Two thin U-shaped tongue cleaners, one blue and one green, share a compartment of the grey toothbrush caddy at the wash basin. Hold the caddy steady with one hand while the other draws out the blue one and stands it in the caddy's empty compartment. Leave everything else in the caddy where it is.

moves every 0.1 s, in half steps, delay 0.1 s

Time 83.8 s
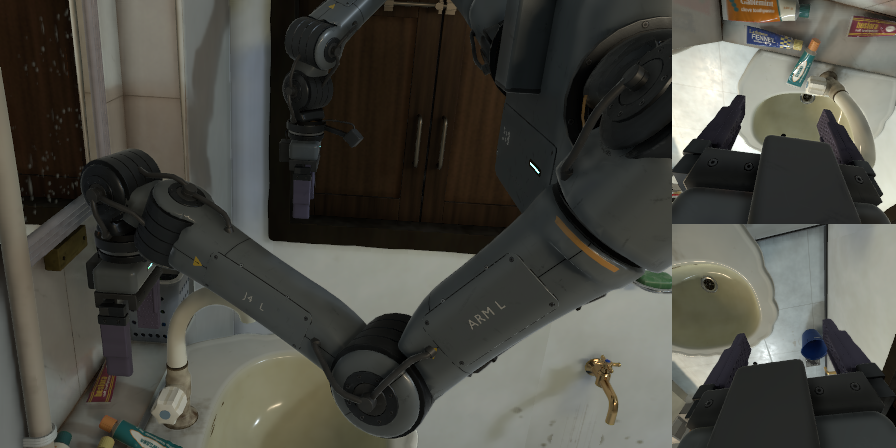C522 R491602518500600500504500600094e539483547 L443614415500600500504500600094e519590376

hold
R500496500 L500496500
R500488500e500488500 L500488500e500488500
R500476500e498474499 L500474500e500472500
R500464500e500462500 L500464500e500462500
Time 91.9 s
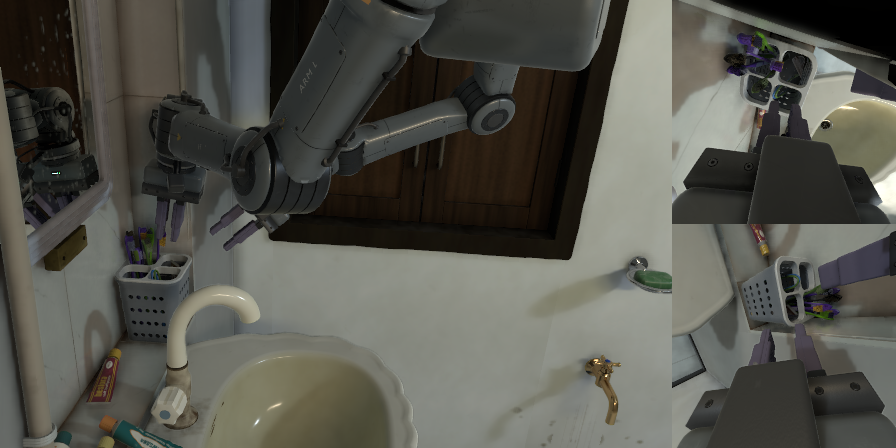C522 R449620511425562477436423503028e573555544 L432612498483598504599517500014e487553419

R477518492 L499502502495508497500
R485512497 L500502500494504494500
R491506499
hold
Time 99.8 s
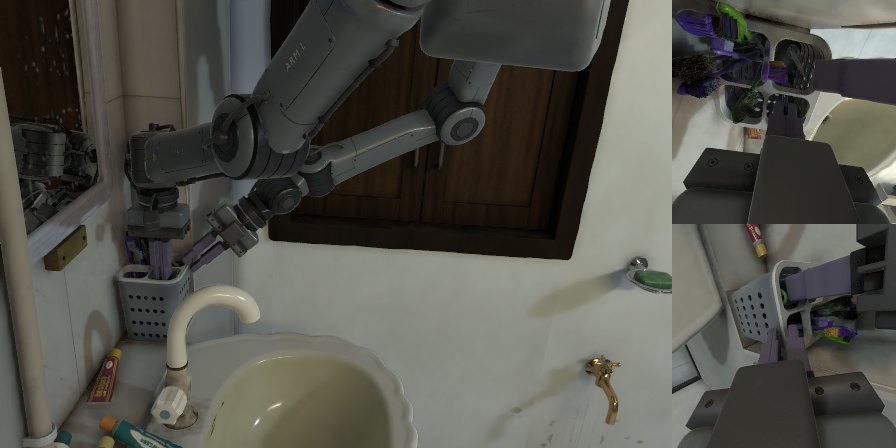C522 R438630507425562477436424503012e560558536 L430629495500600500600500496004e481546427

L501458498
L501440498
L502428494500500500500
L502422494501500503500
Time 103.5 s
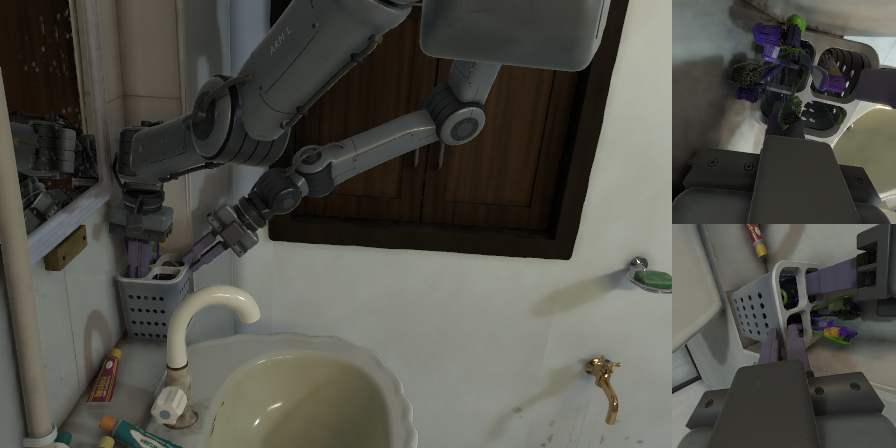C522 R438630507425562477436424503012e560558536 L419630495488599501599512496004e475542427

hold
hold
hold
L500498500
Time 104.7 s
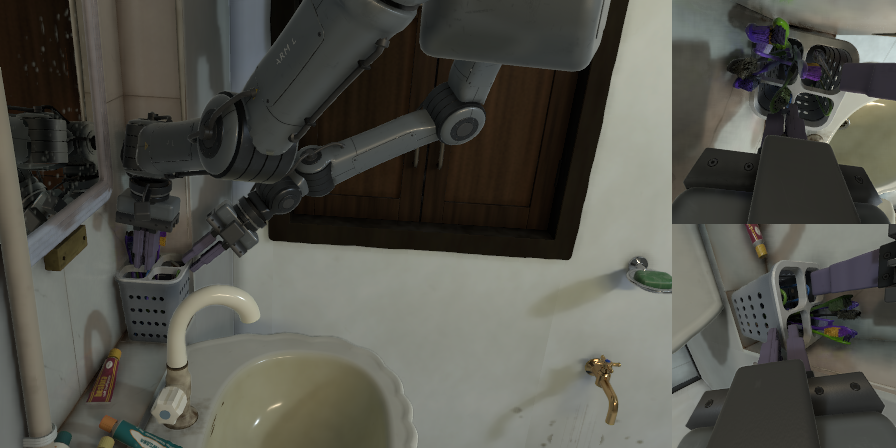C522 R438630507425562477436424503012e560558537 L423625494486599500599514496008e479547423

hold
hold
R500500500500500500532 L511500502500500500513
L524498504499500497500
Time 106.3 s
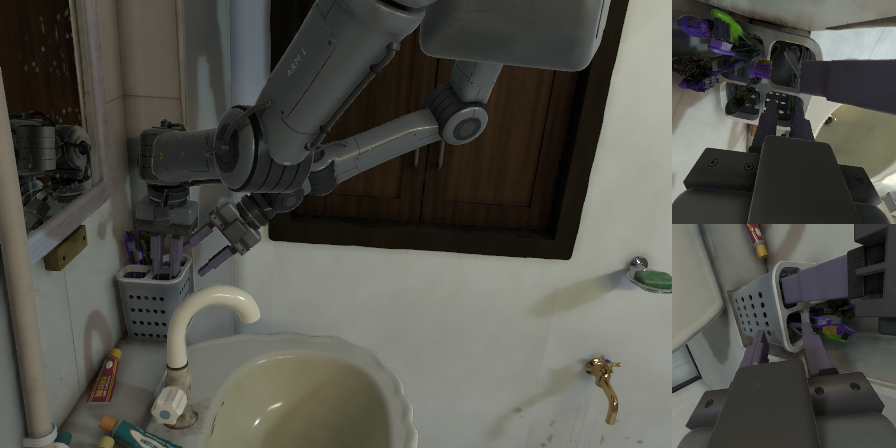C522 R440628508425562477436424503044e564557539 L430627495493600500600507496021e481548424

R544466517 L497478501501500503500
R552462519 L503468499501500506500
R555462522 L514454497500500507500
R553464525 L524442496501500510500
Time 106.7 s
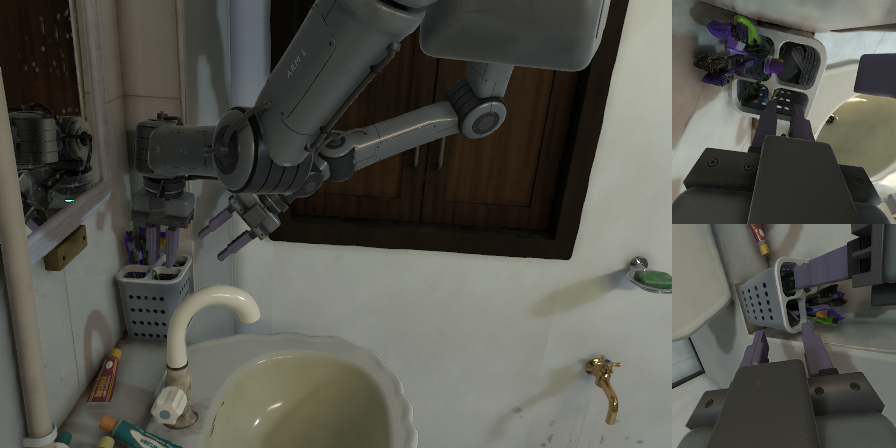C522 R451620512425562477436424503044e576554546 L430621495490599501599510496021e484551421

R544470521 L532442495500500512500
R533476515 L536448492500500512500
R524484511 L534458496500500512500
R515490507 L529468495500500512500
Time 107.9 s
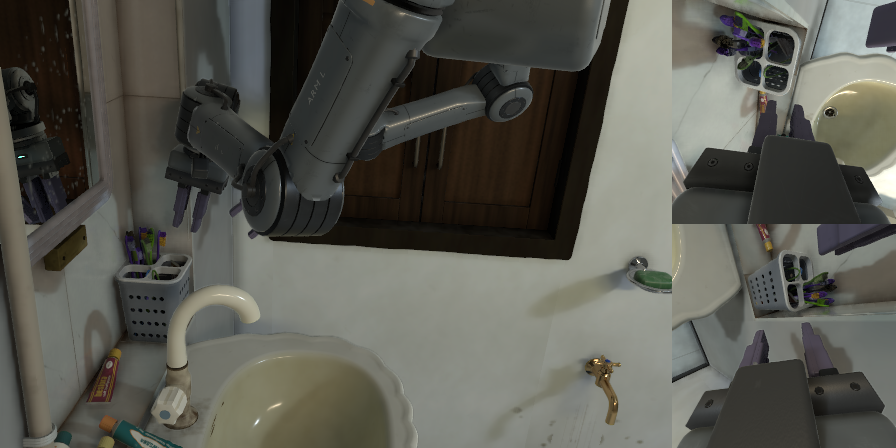C522 R461613517425562477436424503044e585549552 L442604493476597501597524496021e491558413

hold
hold
hold
hold
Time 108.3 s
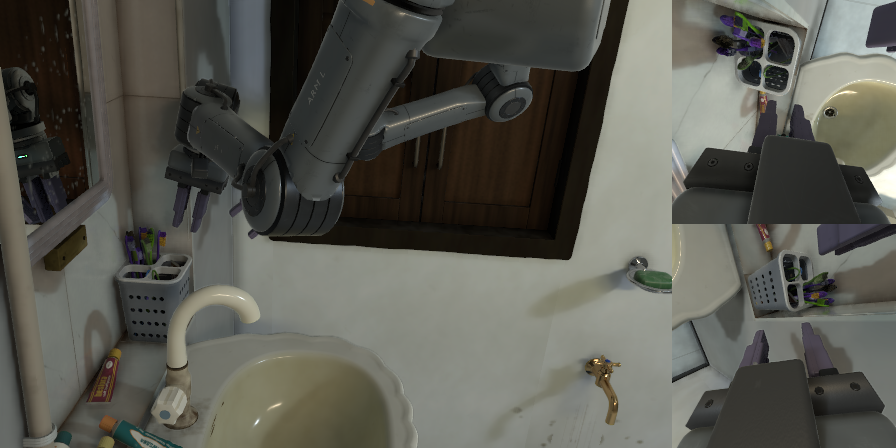C522 R461613517425562477436424503044e585549552 L442604493476597501597524496021e491558413

done
